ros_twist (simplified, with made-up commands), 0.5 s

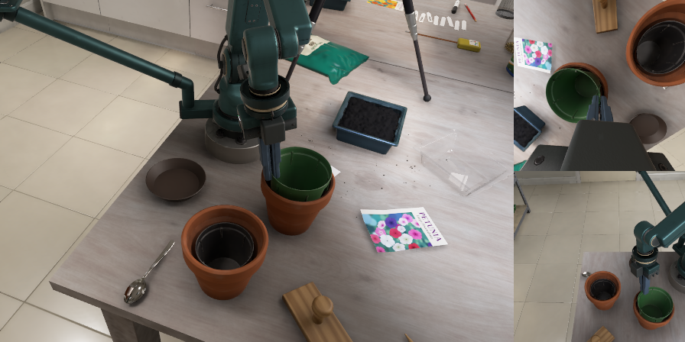R 239 19 137, -1 17 -99, 9 -98 -17, 2. Camera 719 -128 613, -70 18 -69, 17 98 8

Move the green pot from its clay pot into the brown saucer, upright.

twist: {linear: {x: 0.000, y: 0.000, z: 0.028}, angular: {x: 0.00, y: 0.00, z: 0.00}}
gripper: {position: 0.000}
